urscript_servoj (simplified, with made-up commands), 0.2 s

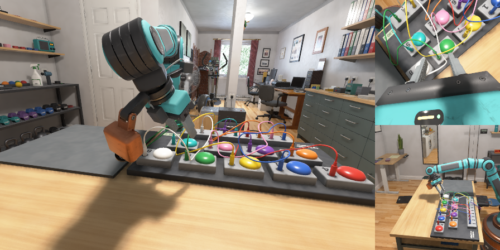R joints -21 23 77 23 109 40, 706 335 141, -58 18 -79, 29 96 0, 52. Base. Camera 1115 511 289, -89 -35 -29, -38 92 3
servoj([-0.3649, 0.4046, 1.3468, 0.4071, 1.8973, 0.6933])
rq_move(134)
set_base([0.000, 0.000, 0.0000])

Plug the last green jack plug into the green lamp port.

servoj([-0.4558, 0.2815, 1.3749, 0.2715, 1.7614, 0.7667])
rq_move(97)
set_base([0.000, 0.000, -0.0002])
